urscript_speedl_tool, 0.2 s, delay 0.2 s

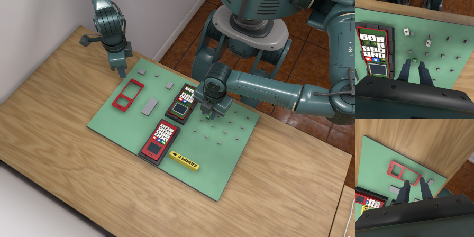R -176 724 530, 0 100 0, -18 0 98, 26. L 113 791 406, 0 100 0, 81 0 -58, 23. Base. Camera 838, 1 90 44, 100 -1 0

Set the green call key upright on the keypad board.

speedl(in_tool([0.000, 0.000, 0.000, 0.00, 0.00, 0.00]), a=5) # right
rq_move(194) # right
speedl(in_tool([0.000, 0.000, 0.019, 0.00, 0.00, 0.00]), a=5) # left
rq_move(203) # left
set_base([0.000, 0.000, 0.00])
